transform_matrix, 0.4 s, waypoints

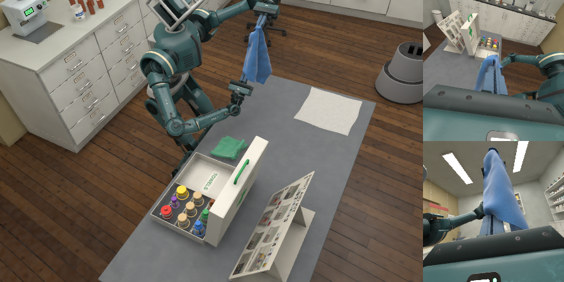R 438 -10 276, 2 75 66, 100 -2 -1, 2. L 462 55 469, 0 -91 -41, -100 1 -1, 2. Base. Camera 1055 -1300 1343, -38 56 -74, 87 49 -8
right matrix: -0.005 1.000 0.016 0.438 -0.662 -0.016 0.750 -0.010 0.750 -0.007 0.662 0.276; gripper: 0.002
left matrix: -0.017 -1.000 -0.004 0.462 -0.409 0.011 -0.913 0.055 0.912 -0.013 -0.409 0.469; gripper: 0.002
base: 0.000 0.000 0.000

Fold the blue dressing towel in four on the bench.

right matrix: -0.003 1.000 0.019 0.445 -0.485 -0.018 0.874 -0.063 0.874 -0.007 0.485 0.286; gripper: 0.004
left matrix: -0.015 -1.000 -0.005 0.480 -0.523 0.012 -0.852 0.065 0.852 -0.010 -0.523 0.439
base: 0.000 0.001 0.000
